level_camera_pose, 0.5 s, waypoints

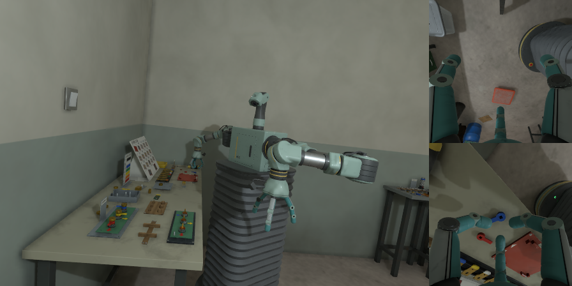R -110 447 1973, 0 100 0, 32 0 -95, 33, tips 0 -25 132, 21 12 133, -21 12 133. L 245 337 819, 0 100 0, -61 0 80, 142, tips 0 82 147, 71 -41 147, -71 -41 147. Base. Camera 488, 1 11 99, 99 -11 0
R473612743500600500532500405033t500500500i500500500m500500500 L561584455500600500439500580142t500500500i500500500m500500500 B500500500

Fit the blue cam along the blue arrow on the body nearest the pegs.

R473623743500600500531500405033
